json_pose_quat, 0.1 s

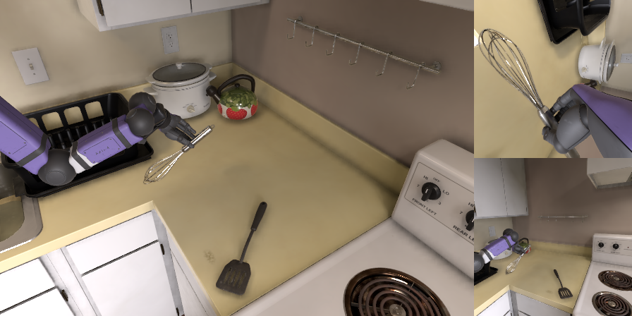R 540 -15 207, 59 -44 -67, 20 89 -40, 16, tips 15 30 121, 21 63 122, 3 60 123, -13 57 119, -28 59 108. Base. Camera 187 -880 850, 42 67 -61, 84 -54 -1
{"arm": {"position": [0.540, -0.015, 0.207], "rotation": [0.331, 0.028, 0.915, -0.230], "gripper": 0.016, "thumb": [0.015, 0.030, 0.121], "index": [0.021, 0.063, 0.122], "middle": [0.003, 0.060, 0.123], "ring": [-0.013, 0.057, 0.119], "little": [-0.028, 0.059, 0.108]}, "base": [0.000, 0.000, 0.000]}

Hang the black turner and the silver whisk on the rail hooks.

{"arm": {"position": [0.551, -0.057, 0.252], "rotation": [0.407, -0.020, 0.865, -0.294], "gripper": 0.001, "thumb": [0.015, 0.054, 0.112], "index": [0.020, 0.051, 0.119], "middle": [0.005, 0.048, 0.118], "ring": [-0.012, 0.053, 0.118], "little": [-0.028, 0.060, 0.108]}}
